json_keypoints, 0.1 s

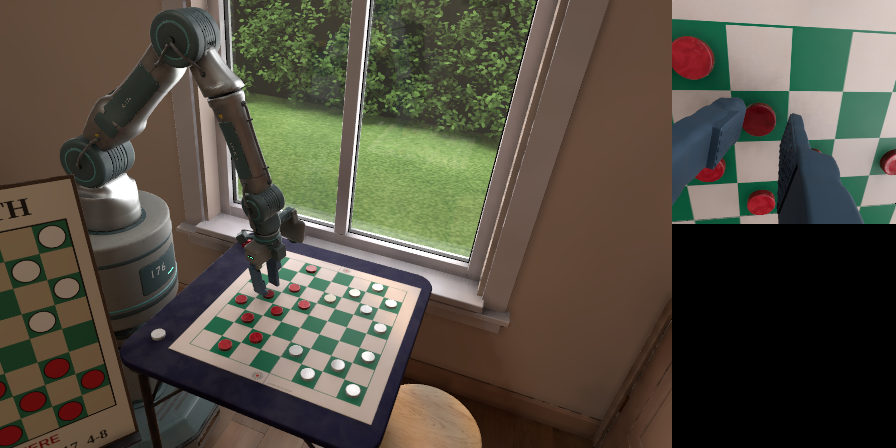R 477 35 746, 4 12 -99, 33 93 13, 33. Base. Camera 856 -853 1484, -21 84 -50, 96 28 7
{"arm": {"points": [472.5, 20.1, 864.6, 468.4, 10.0, 742.2, 485.9, 59.3, 748.9]}, "base": [0.0, 0.0, 0.000]}

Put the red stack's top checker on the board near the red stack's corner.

{"arm": {"points": [449.5, 46.6, 874.1, 446.8, 37.7, 751.7, 458.6, 88.5, 759.0]}}
